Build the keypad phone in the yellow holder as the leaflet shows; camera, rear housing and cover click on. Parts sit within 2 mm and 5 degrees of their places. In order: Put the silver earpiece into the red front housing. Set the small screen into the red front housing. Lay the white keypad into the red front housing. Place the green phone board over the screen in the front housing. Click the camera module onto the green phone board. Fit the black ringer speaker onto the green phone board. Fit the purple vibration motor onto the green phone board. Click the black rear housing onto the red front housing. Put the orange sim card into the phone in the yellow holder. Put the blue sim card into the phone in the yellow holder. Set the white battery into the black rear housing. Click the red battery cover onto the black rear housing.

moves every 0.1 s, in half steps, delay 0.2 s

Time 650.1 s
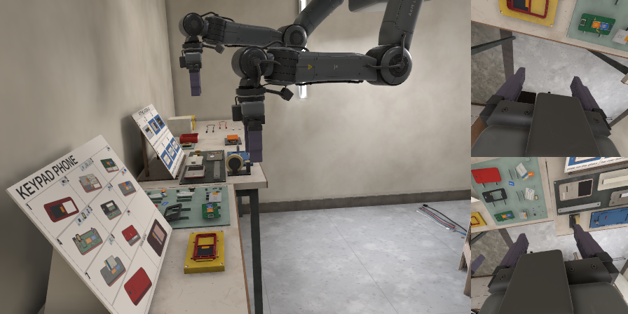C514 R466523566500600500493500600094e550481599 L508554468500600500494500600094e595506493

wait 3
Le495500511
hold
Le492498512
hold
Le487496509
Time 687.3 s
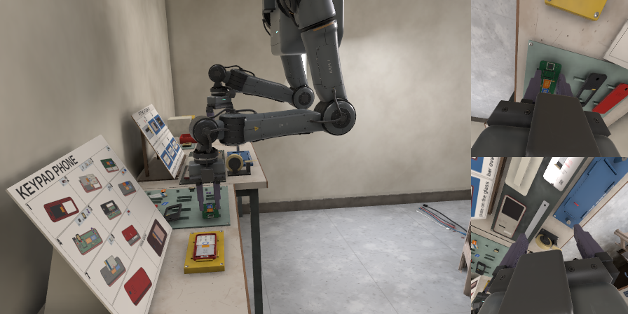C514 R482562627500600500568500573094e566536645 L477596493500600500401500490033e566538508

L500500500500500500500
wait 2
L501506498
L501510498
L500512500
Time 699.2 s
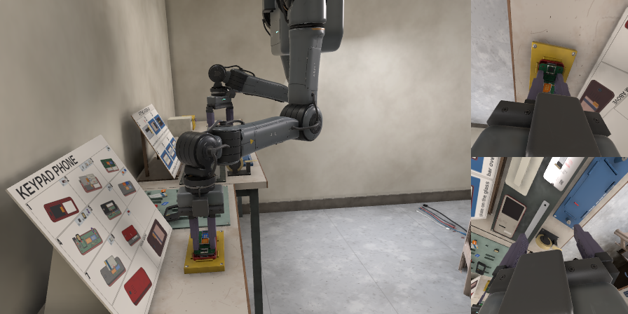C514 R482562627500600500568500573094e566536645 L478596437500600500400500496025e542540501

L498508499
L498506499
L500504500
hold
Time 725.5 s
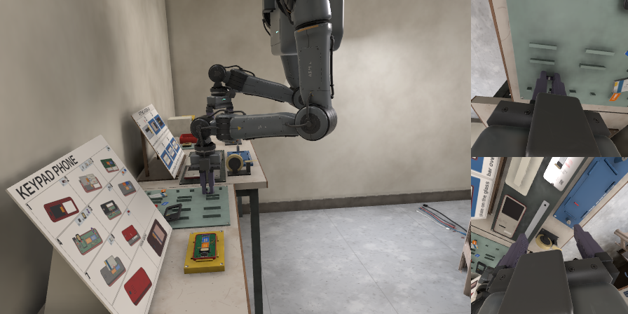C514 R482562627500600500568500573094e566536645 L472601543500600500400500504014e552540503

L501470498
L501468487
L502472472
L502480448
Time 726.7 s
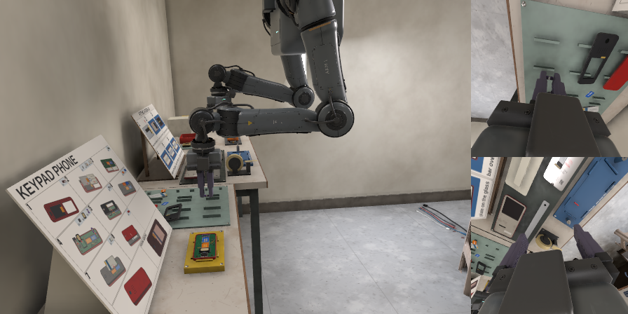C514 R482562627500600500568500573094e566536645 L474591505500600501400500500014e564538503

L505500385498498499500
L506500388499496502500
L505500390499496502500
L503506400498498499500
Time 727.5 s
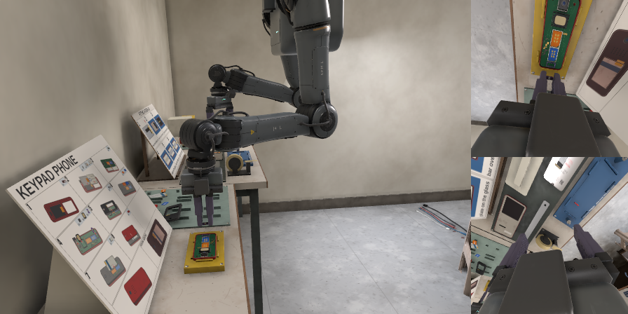C514 R482562626500600500568500573094e566536645 L477593459500600500400500496014e553540508

L500508496
hold
hold
hold
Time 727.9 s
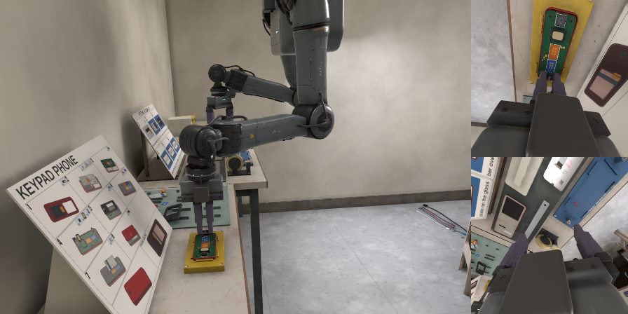C514 R482562626500600500568500573094e566536645 L477595456500600500400500496014e551540508

hold
L500504500500498500500
L500508500
L500508500502500501500
L500508500
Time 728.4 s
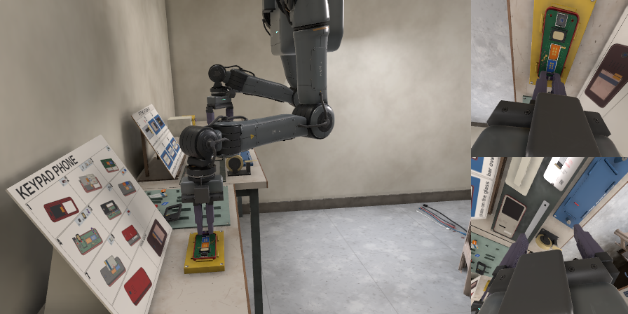C514 R482562627500600500568500573094e566536645 L477596456500600500400500495014e551540508

L500506500
L500504500
hold
hold
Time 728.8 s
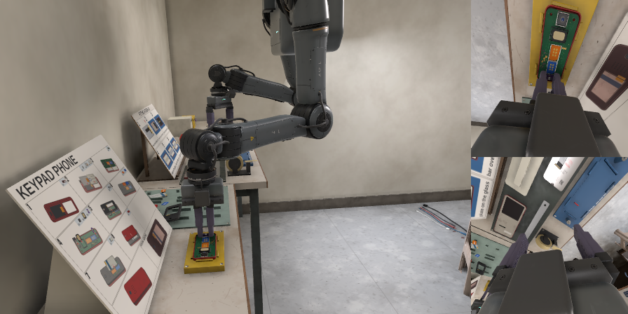C514 R482562627500600500568500573094e566536645 L477598456499600501400499496014e550540508

hold
L500500500500500500505
hold
hold
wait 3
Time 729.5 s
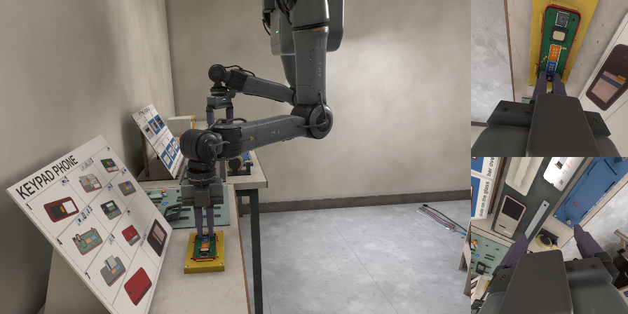C514 R482562627500600500568500573094e566536645 L477598456499600501400499496019e550540508

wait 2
L500490500
L499482502
L493478510
L485478524500500500533
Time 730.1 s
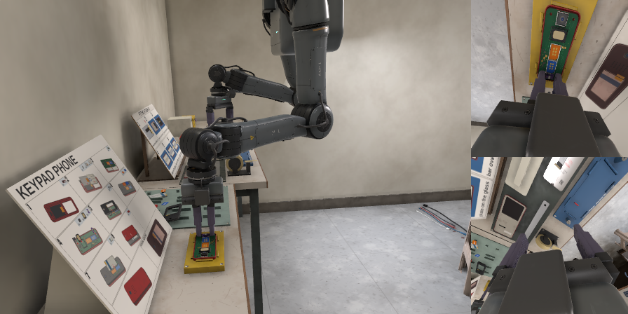C514 R482562627500600500568500573094e566536645 L477596456499600501400499496019e550540508

L469480547
L456486570499498497500
L450490589499498493500
L446494601500500487500
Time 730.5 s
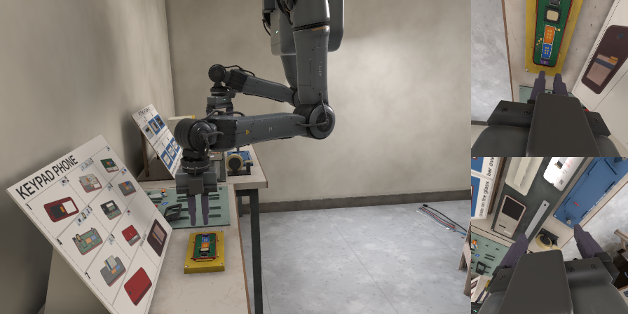C514 R482562626500600500568500573094e566536645 L472592464500600500400500495019e551540507

L440496605501500483500e444500478
L435498598501498483500
L434502584500498485500
L442508568500500487500
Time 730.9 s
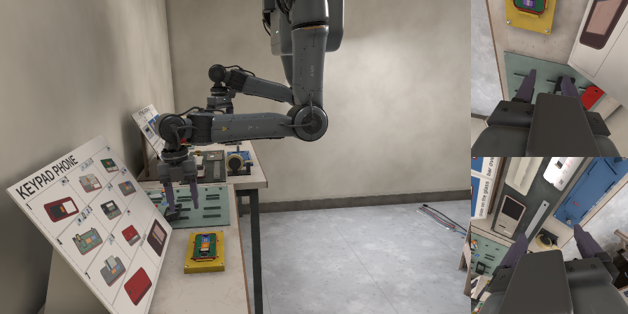C514 R482562626500600500568500573094e566536645 L460591485510599500401510495052e545540500

L461516546500500491500
L477522527503500495500
L492520512
L498510504
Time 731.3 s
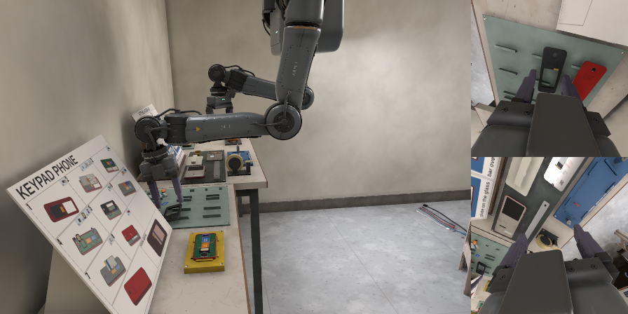C514 R482562627500600500568500573094e566536645 L449593498519598499402519494052e529538501

L500504500
hold
hold
hold
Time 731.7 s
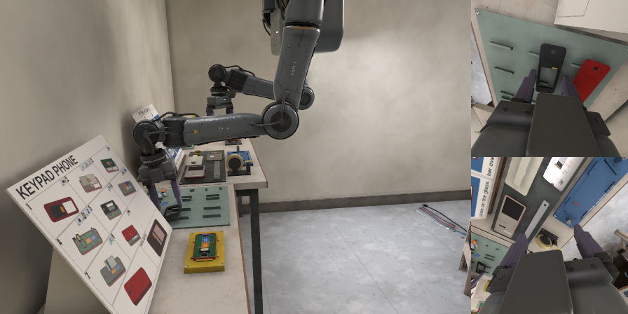C514 R482562627500600500568500573094e566536645 L448596499519598500402519494052e528538502

L500492500
L500482500
L500478500
L500482500500500500503
hold
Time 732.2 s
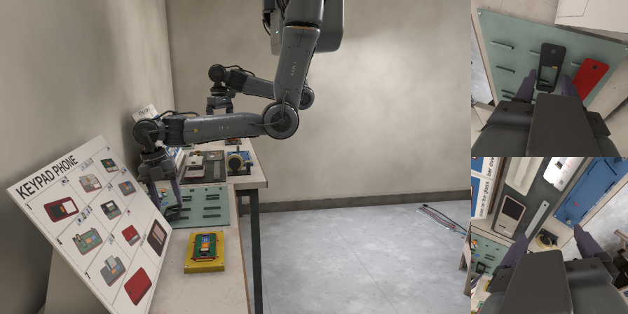C514 R482562627500600500568500573094e566536645 L448594499519598500402519494052e528538502

L498502499
L500514500
L504522502
L504520500
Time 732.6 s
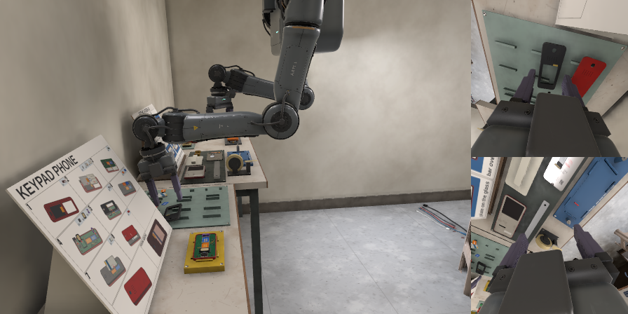C514 R482562627500600500568500573094e566536645 L448592499519598500402519494055e528538502

L503512499
hold
hold
hold
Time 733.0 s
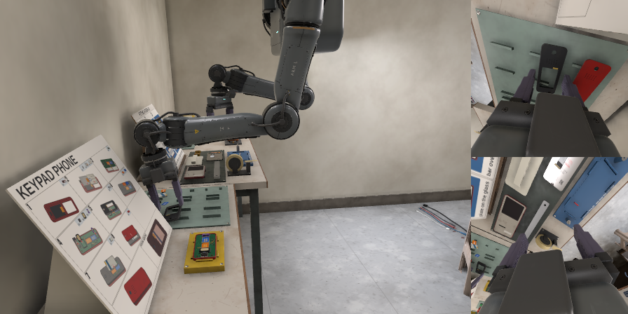C514 R482562627500600500568500573094e566536645 L449595499519598500402519494055e528538502

L502506501
L503512499
L504516500
L504516500
L502512501
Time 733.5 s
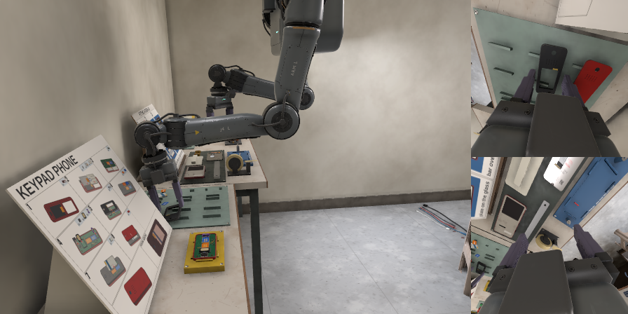C514 R482562627500600500568500573094e566536645 L449597499519598500402519494055e528538502

L500508500
L500504500
hold
hold
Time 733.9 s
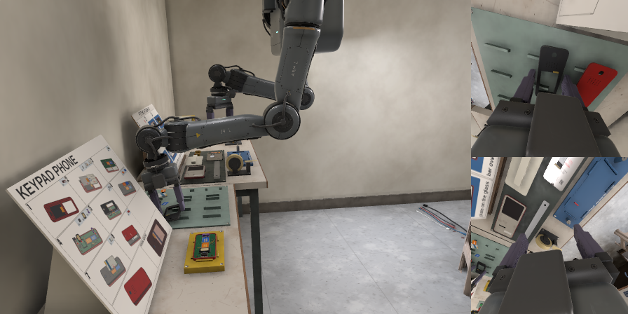C514 R482562627500600500568500573094e566536645 L449600499519598500402519494055e529538503

L500500500500500500481
hold
hold
hold
hold
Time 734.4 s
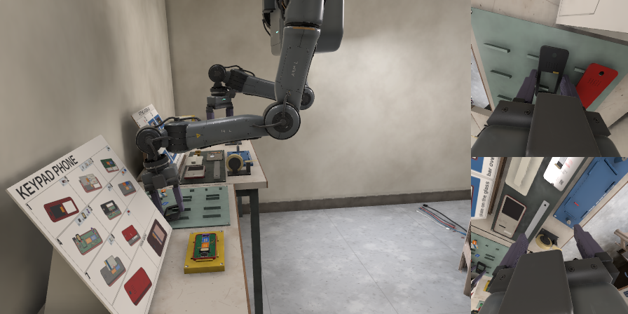C514 R482562627500600500568500573094e566536645 L449600499519598500402519494047e529538503

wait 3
L500492500
L500484500
L500476500
L503470499
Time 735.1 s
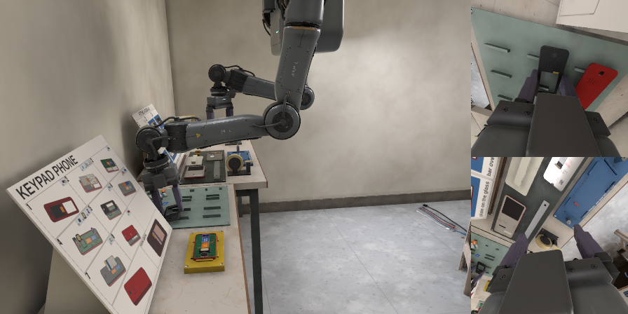C514 R482562627500600500568500573094e566536645 L449599499519598500402519494046e529538503

L512468497502500501500
L525472489501500503500
L547480475499500506500
L564490457499500511500
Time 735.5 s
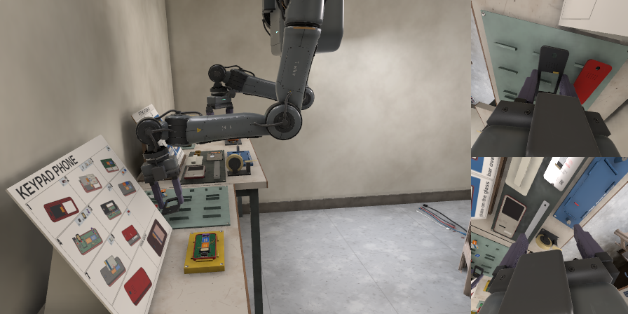C514 R482562627500600500568500573094e566536645 L450593499519598501402519494046e530538502

L568498430500502513500
L559502406500502515500
L544502392500500515500
L533502387498500514500
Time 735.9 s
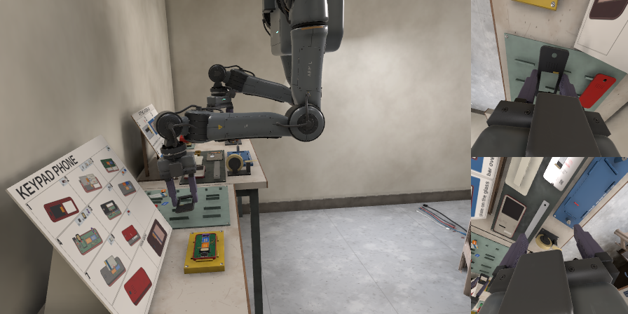C514 R482562627500600500568500573094e566536645 L463590489511599501401511495046e546540501

L526502384498500510500
L525502384497500505500
L525506395499500502500
L525512413
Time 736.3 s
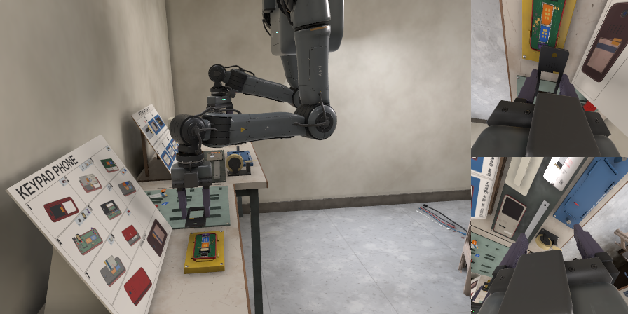C514 R482562627500600500568500573094e566536645 L471591465501600500400501495046e551540505

L519516440
L512516464
L508512484
L502508496
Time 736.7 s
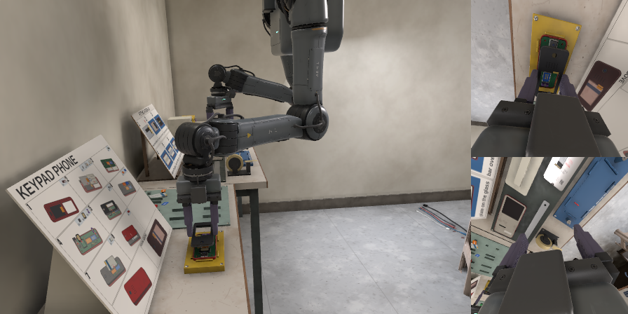C514 R482562626500600500568500573094e566536645 L477593446500600500400500495046e546540504

hold
hold
hold
L498502499
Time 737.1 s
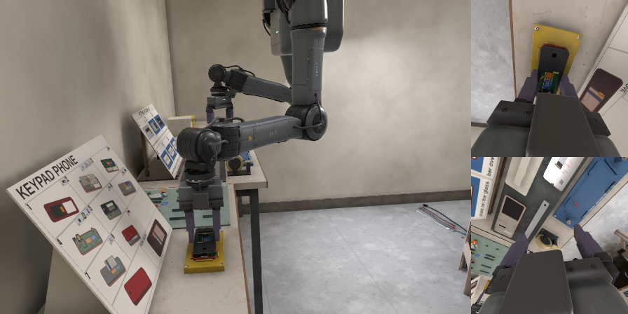C514 R482562627500600500568500573094e566536645 L477595444500600500400500495046e545540503

L498506499498502499500
L500508500
L502508501
L500506500
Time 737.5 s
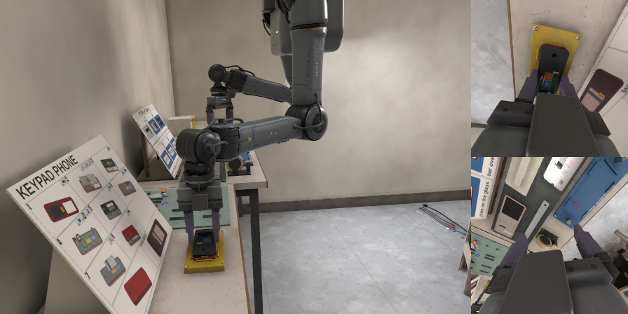C514 R482562627500600500568500573094e566536645 L477596444500600499400500496046e546540503

L498504499
hold
hold
hold
L502504501
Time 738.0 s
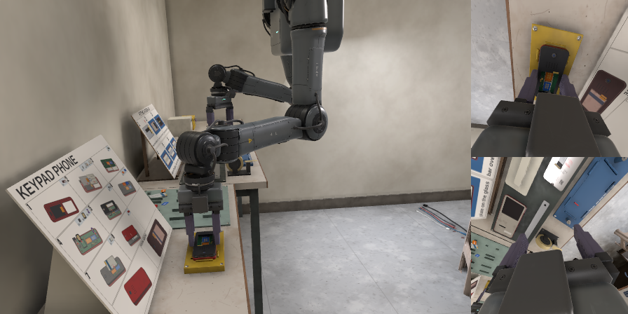C514 R482562627500600500568500573094e566536645 L477597444500600499400500496046e545540503

L502508501
L501512503
L503516504
L503522504
L505524504
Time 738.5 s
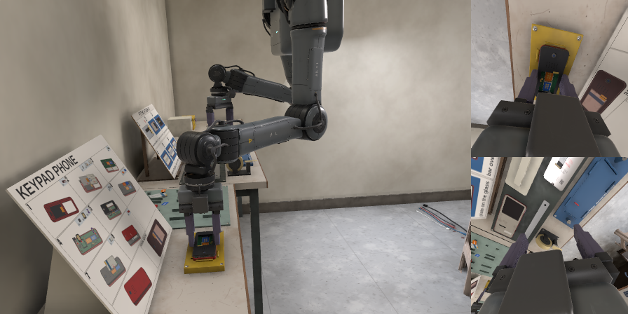C514 R482562626500600500568500573094e566536645 L477597444500600499400500496046e545540503

hold
L505526504
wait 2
L505518504
L503510504
L503508504
L501506503
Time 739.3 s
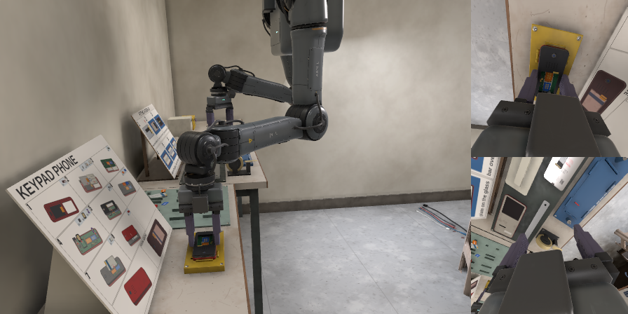C514 R482563626500600500568500573094e566536645 L477597444500600499400500496046e546540503

L503510504
L502514505
L504520506
L506524507
L506528507
L507532508
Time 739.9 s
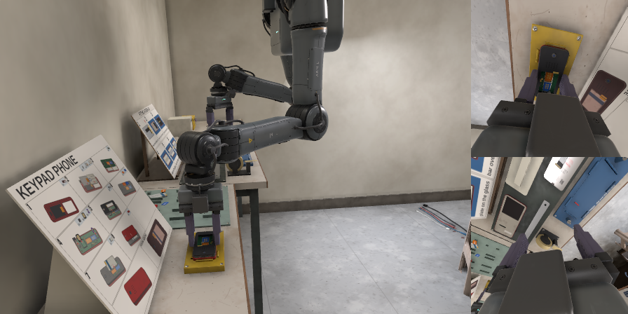C514 R482562626500600500568500573094e566536645 L477597444500600499400500496046e546540503

L507534508
hold
hold
L506524507
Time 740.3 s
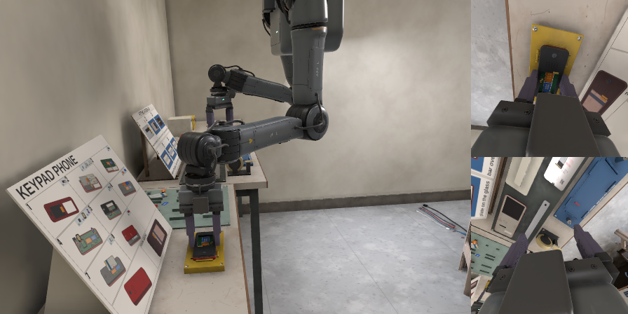C514 R482562626500600500568500573094e566536645 L477597444500600498400500496046e546540503

L504516506
L503508504
L501502503
hold
L499502502503500499510
L499502502503500499506
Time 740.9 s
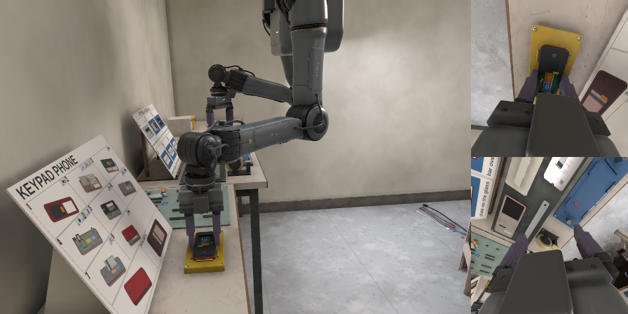C514 R482562626500600500568500573094e566536645 L477597444500600498400500496046e546540503

hold
hold
L500500500
hold
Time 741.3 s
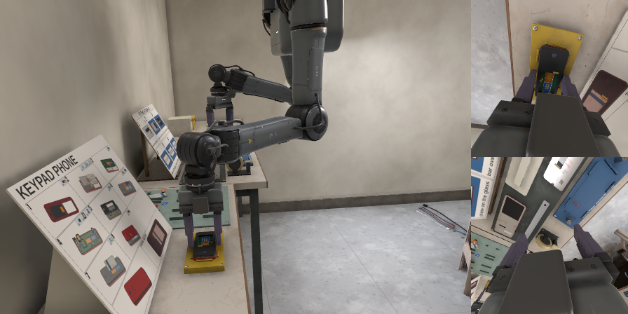C514 R482562626500600500568500573094e566536645 L477597444501600499400501496056e546540503

hold
hold
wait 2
L500492500
L499484502
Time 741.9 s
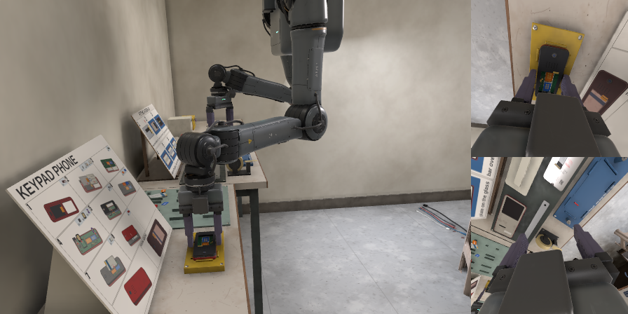C514 R482562627500600500568500573094e566536645 L477597444501600500400501496052e545540503

L497480512
L492480527500500500471
L483484556
L474488580500498500500
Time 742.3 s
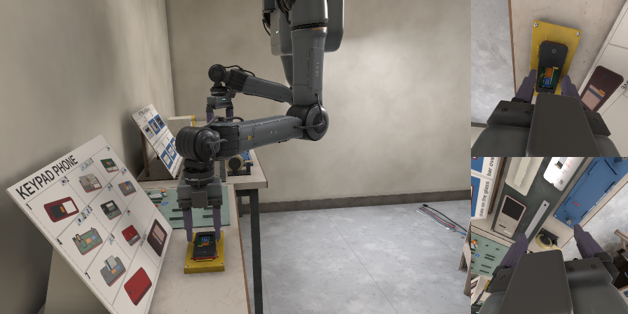C514 R482562626500600500568500573094e566536645 L477594446501600500400501496052e546540503

L464496600
L457500610502498501500
L455500616
L454500618501498503500
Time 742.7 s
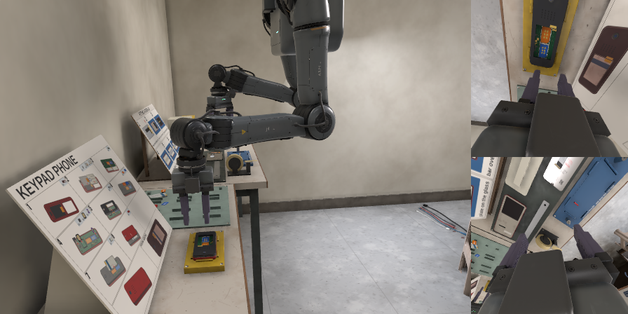C514 R482562627500600500568500573094e566536645 L470592464501600499400501495031e551540504

L450500616
L449500613502498501500
L448500612
L448500612500498500500
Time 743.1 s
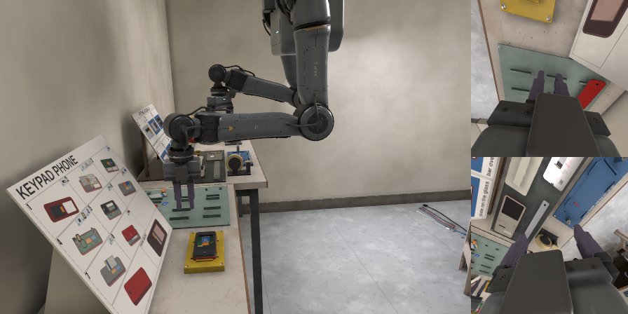C514 R482562627500600500568500573094e566536645 L460592490500600499400500493023e550540503

L448500612500498500500
L446498612502498501500
L445498613502498501500
L448500612
